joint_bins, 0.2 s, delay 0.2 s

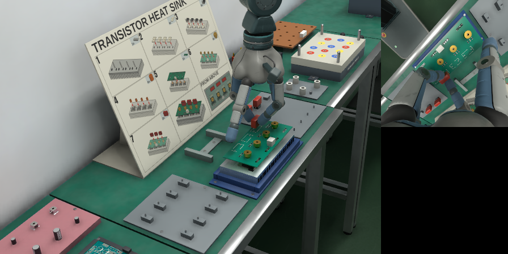R joints 31 -80 15 102 -4 61 47, 440 215 87, 0 5 -100, 99 10 0, 8, tips 0 -13 157, 112 0 148, 0 14 157, -103 0 153. Torso joints 488. Camera -91 1048 659, 56 -65 -51, -78 -62 -6

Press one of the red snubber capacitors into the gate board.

128 128 128 128 128 127 128 0 128 128 128 128 128 128 128 128 128 128 128 128 128
